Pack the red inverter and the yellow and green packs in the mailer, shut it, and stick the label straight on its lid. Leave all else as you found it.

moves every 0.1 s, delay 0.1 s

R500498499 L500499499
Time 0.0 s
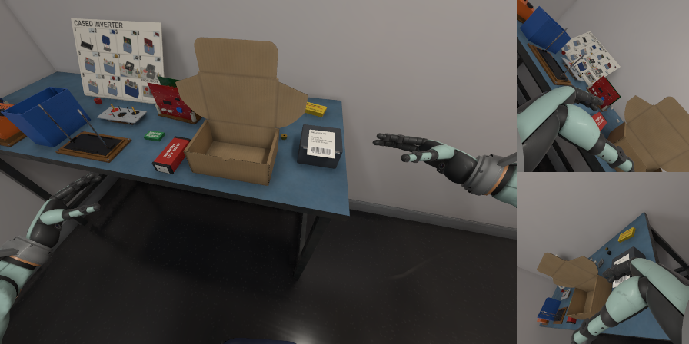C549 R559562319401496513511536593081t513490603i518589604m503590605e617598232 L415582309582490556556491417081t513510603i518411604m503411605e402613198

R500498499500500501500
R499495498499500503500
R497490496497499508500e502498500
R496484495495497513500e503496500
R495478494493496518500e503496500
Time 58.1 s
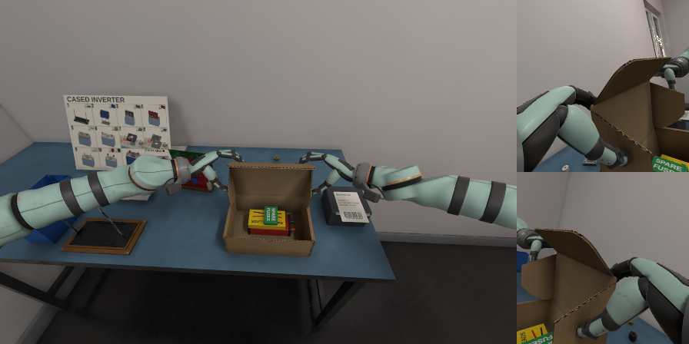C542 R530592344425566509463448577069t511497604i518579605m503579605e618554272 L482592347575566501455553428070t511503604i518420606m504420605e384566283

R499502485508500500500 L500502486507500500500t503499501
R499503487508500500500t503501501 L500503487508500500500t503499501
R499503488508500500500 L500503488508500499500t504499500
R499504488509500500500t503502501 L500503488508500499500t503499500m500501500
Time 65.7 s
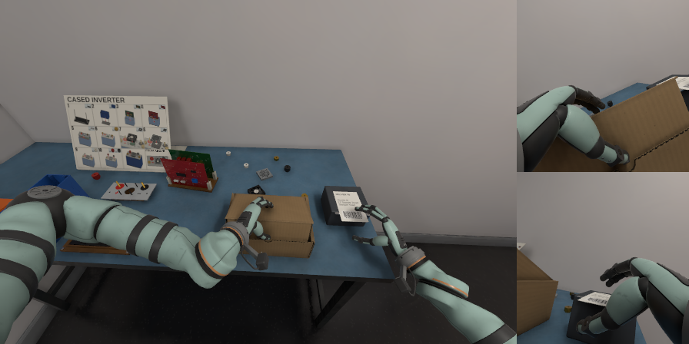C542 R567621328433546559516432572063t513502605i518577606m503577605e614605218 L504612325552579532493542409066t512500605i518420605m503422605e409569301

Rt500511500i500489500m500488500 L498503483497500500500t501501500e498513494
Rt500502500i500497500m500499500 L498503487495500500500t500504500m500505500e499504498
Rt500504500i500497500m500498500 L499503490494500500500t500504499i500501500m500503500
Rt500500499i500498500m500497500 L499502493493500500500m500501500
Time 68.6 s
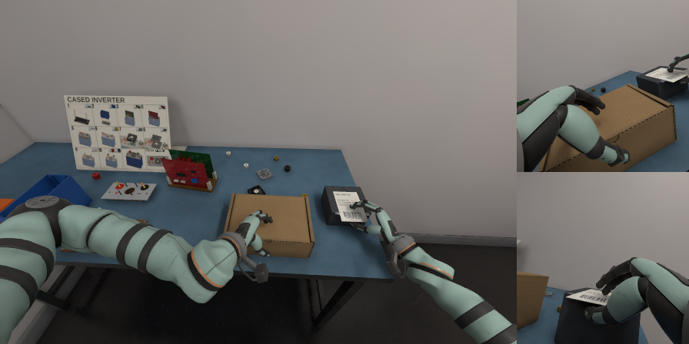C542 R568623338433546559516432572031t513518604i518562606m503561605e614606228 L504613315552584519493526404067t513501604i518421605m503421606e407574299

Rt500505500i500494500m500495500 L493494511498504499500t500494500i500505500m500504499
R500496499i500494500m500495500 L490493515498504498500t500494500i500505500m500505500
R499496498t500504500i500494500m500494500 L489492517497505498500t500494500i500505500m500505500
R499497497t500504500i500494500m500494500 L488493519497506498500t500494500i500505500m500505500
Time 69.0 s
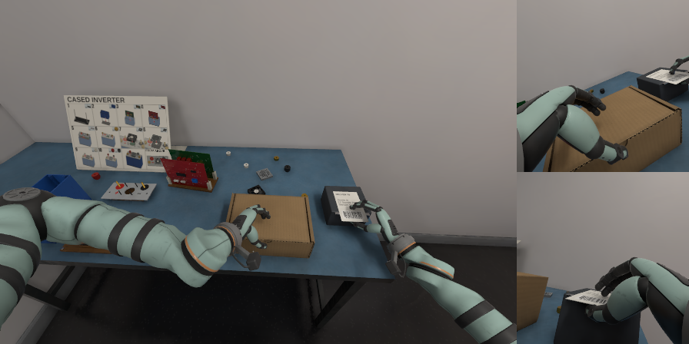C542 R568623338434546559516432572022t513522604i518556606m503556605e614606227 L501611320554583514489524404058t513495604i517426605m503425605e401565297

R499497497t500504500i500494500m500494500 L486494521497505497500t500495500i500505500m500505500
Rt500504500i500494500m500494500 L486495523497505497500t500495500i500505500m500505500e486481493
R499497499t500504500i500494500m500494500 L486496523497506497500t500495500i500505500m500505500e489482494
R500497498500501500500t500504500i500493500m500494500 L486497522497506497500i500505500m500505500e492485495
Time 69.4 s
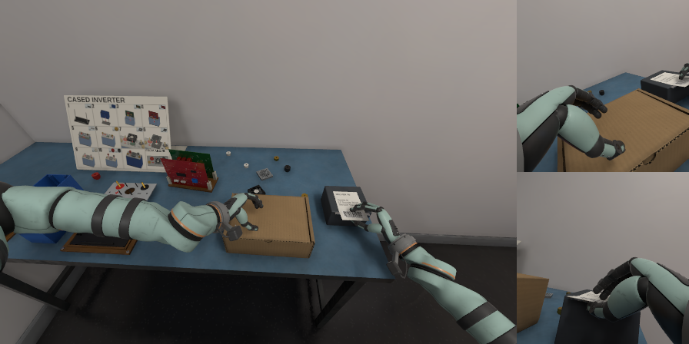C542 R568622337434546559516432572012t513526604i518550606m503550606e614606227 L496609329558581506482520404047t513490604i517431605m503430605e396559295

R500497498t500505500i500493499m500499499 L487497522497505497500t500496500i500505500m500505500e494486497
R499497498t500505500 L489498520497504498500t500496500i500505500m500505500
R499497498t500505500 L492498517497503498500t500496500i500505500m500505500
R500497499t500505500 L493498514497503498500t500497500i500505500m500505500
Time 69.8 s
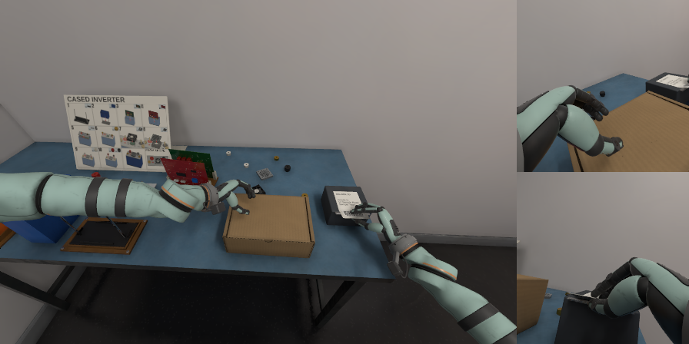C542 R568621337434546559517432572002t513530605i518542605m503548606e614606226 L491608338561579498475516405036t513485604i517437605m503436605e393552293

R500496499t500503499i500498500m500498500 L494498510498502499500t500496500i500505500m500505500
R500492501t500506497i499495498m500497499 L496498505499501500500i500505500m500505500
R500487503t501509496i499492497m500496499 Lt500496500i500505500m500505500
R500479506 Lt500496500i500505500m500505500
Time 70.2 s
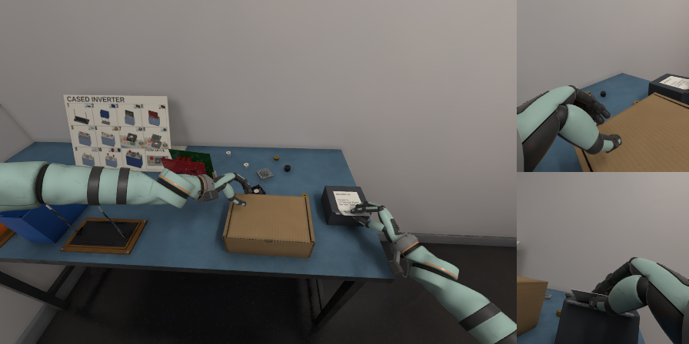C542 R568620337434546559517432572000t513532605i518542605m503547605e615605226 L489608343562578493472514405026t513481604i517443605m503442605e394549294

R500473508t501510497 L500499499t500496500i500505500m500505500
R501467509i499492497m500498499 Lt500496500i500505500m500505500
R500461509 Lt500496500i500505500m500505500
R498455506 Lt500496500i500506500m500505500
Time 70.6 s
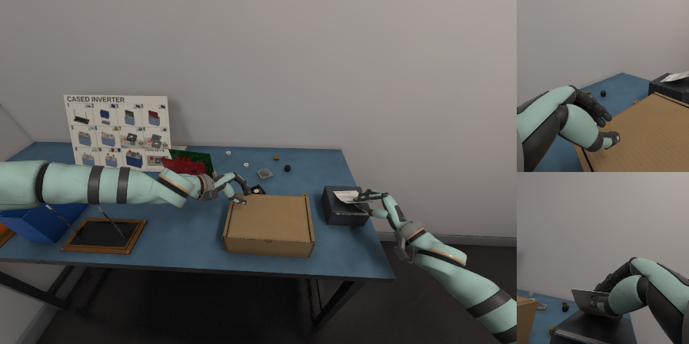C542 R568607341434546559517432572000t513533604i518541605m503545605e619599231 L489608343562578493472514405015t513477604i517449605m503449605e394548294

R493452502 Lt500496500i500506500m500505500
R477463497501500500500 Lt500496500i500506500m500505500
R460476493502500500500e486516513 Lt499496500i500505500m500505500
R451488492502500500500 Lt499495500m500504500
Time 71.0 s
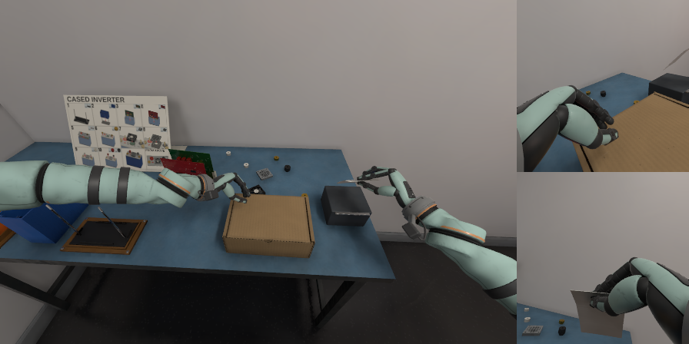C542 R564591342434546559517432571000t513533604i518540605m503545605e621596235 L489608343562578493472514405006t513473604i517455606m503454605e394548294

R447496492502500500500 Lt500495500
R446499492502500500500 Lt500495500
R447500492502500500500 Lt500495500
R447499491502500500500 Lt500498500i500501500m500501500
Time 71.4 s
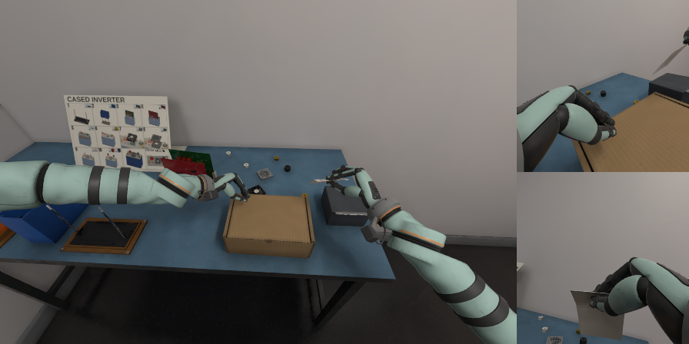C542 R541589339435545561517430569000t513533604i518540605m503545605e607610241 L489608343562578493472514405000t513468605i517458605m503458605e394549294

R448499491502500500500e455524511 Lt501495498i500504498m500502499
R452499492e458519509 Lt501491496i499508497m501503498
R457499493501500500500e460515507 Lt501490496m501503498
R465500494501500500500e466511504 Lt501496499i500502500m500501500
